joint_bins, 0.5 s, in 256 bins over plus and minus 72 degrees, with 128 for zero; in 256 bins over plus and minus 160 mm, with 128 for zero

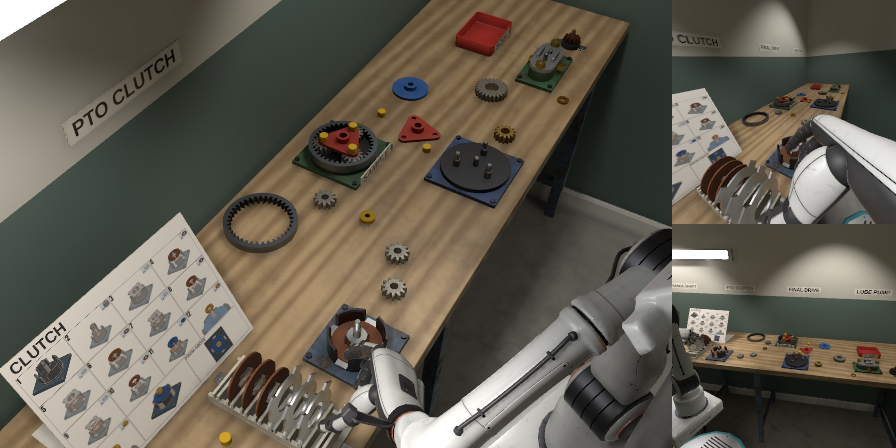R joints -82 -3 122 -87 101 137, 353 365 153, 58 27 -76, 55 -83 12, 80, tips 22 -3 176, 22 135 178, 9 62 106, -14 57 94, -30 55 85. Torso joints 399. Base. Camera -159 778 1275, 53 -42 -73, -62 -78 0

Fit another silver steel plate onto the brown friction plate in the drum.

119 149 115 119 154 146 149 128 128 128 128 128 128 128 128 128 128 128 128 128 128 128 128 128 128 128
